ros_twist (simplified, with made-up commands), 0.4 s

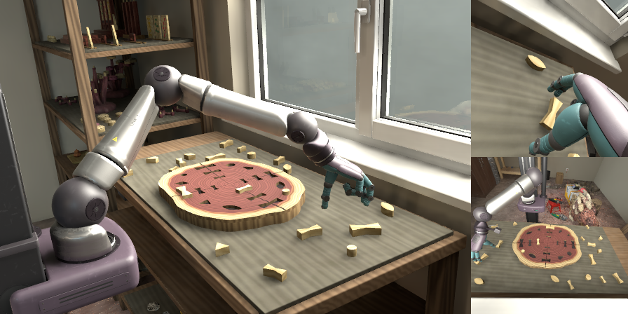R 667 -165 85, -1 -1 -100, 92 -40 0, 89, tips 15 -6 124, 23 99 125, 6 99 125, -10 40 67, -22 39 59. Base. Camera -94 -979 582, 46 83 -31, 86 -50 -6

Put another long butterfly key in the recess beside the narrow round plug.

twist: {linear: {x: 0.027, y: -0.085, z: -0.043}, angular: {x: 0.02, y: -0.02, z: -0.14}}
gripper: {position: 0.090}
thumb: {thumb_x: 0.000, thumb_y: 0.000, thumb_z: 0.000}
index: {index_x: 0.000, index_y: 0.000, index_z: 0.000}
middle: {middle_x: 0.000, middle_y: 0.000, middle_z: 0.000}
ring: {ring_x: 0.000, ring_y: 0.000, ring_z: 0.000}
little: {little_x: 0.000, little_y: 0.000, little_z: 0.000}
cmd_vel: {linear: {x: 0.000, y: 0.000}, angular: {z: 0.000}}
